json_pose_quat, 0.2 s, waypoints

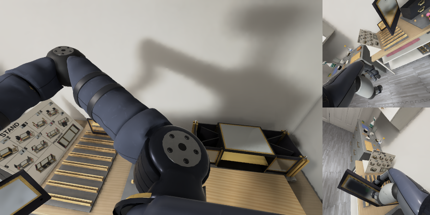R 495 -144 401, 1 -1 -100, 79 -62 1, 3, tips 15 36 124, 25 53 126, 6 55 125, -10 43 56, -22 41 51. L 661 129 281, 4 0 -100, -23 97 -1, 17, tips 15 -31 124, 24 -63 125, 7 -63 125, -10 -40 66, -22 -39 59. Base. Head -81 37. Camera 63 -86 767, 12 -79 -60, -99 -15 0
{"right": {"position": [0.495, -0.144, 0.401], "rotation": [0.005, 0.899, 0.438, 0.001], "gripper": 0.003, "thumb": [0.015, 0.036, 0.124], "index": [0.025, 0.053, 0.126], "middle": [0.006, 0.055, 0.125], "ring": [-0.010, 0.043, 0.056], "little": [-0.022, 0.041, 0.051]}, "left": {"position": [0.661, 0.129, 0.281], "rotation": [0.022, -0.117, 0.993, -0.002], "gripper": 0.017, "thumb": [0.015, -0.031, 0.124], "index": [0.024, -0.063, 0.125], "middle": [0.007, -0.063, 0.125], "ring": [-0.010, -0.040, 0.066], "little": [-0.022, -0.039, 0.059]}, "base": [0.000, 0.000, 0.000], "head": [-1.419, 0.648]}

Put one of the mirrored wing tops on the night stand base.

{"right": {"position": [0.465, -0.114, 0.364], "rotation": [-0.001, 0.877, 0.481, -0.002], "gripper": 0.000, "thumb": [0.018, 0.048, 0.120], "index": [0.023, 0.046, 0.123], "middle": [0.006, 0.050, 0.123], "ring": [-0.010, 0.042, 0.057]}, "left": {"little": [-0.021, -0.040, 0.059]}}
